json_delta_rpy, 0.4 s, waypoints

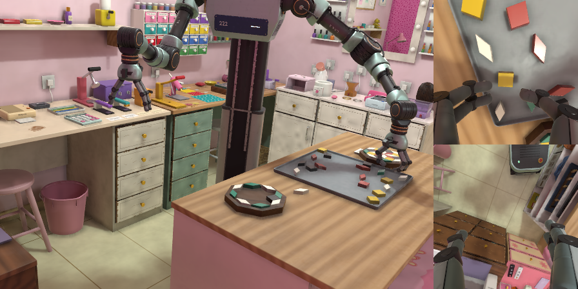R 552 -282 242, 0 0 -100, 0 100 0, 126, tips 0 -75 146, 12 74 147, -12 74 147. L 253 674 62, 0 0 -100, -65 -76 0, 40, tips 0 30 130, 12 -28 131, -12 -28 131. Base. Camera 1883 419 629, -91 -25 -33, -29 95 8

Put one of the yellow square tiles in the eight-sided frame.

{"right": {"position": {"x": 0.3, "y": 0.0, "z": 0.0}, "rotation": {"roll": -0.1, "pitch": -0.1, "yaw": 0.0}}, "left": {"position": {"x": -0.3, "y": 0.2, "z": -47.8}, "rotation": {"roll": 0.0, "pitch": -0.1, "yaw": 0.0}, "thumb": {"thumb_x": 0.0, "thumb_y": -0.9, "thumb_z": 0.1}, "index": {"index_x": 0.0, "index_y": -0.1, "index_z": -0.1}, "middle": {"middle_x": 0.0, "middle_y": -0.1, "middle_z": -0.1}}}
